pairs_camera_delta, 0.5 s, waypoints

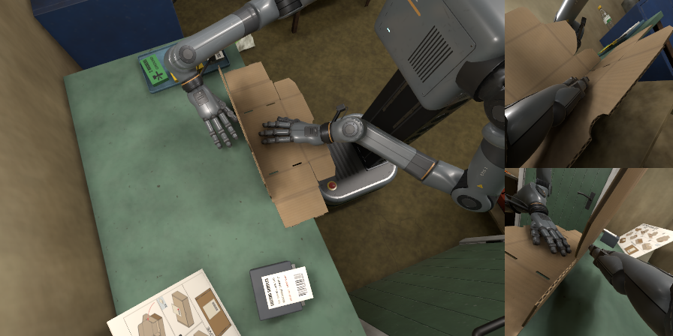R -94 -150 920, 29 40 87, 39 78 -49, 28, tips 58 103 74, 33 143 97, 6 153 101, -22 144 97. L 120 -97 975, -38 25 89, 92 17 34, 30, tips 58 -103 74, 34 -146 91, 6 -153 101, -22 -144 97. Base. Camera 1657, -1 -29 -96

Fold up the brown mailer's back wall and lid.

R: position x=-20 y=+17 z=+9 rotation rx=-2.4 ry=+1.7 rz=+3.6 grip=-1 thumb thumb_x=+0 thumb_y=+0 thumb_z=+0 index index_x=+0 index_y=+0 index_z=-1 ring ring_x=+0 ring_y=+0 ring_z=+0 | L: position x=+1 y=+3 z=+5 rotation rx=+0.3 ry=+1.3 rz=-1.0 grip=-4 index index_x=+0 index_y=+4 index_z=+6 middle middle_x=+0 middle_y=+6 middle_z=+7 ring ring_x=+0 ring_y=+4 ring_z=+5 | base forward=+0 left=+0 turn_left=+0.0
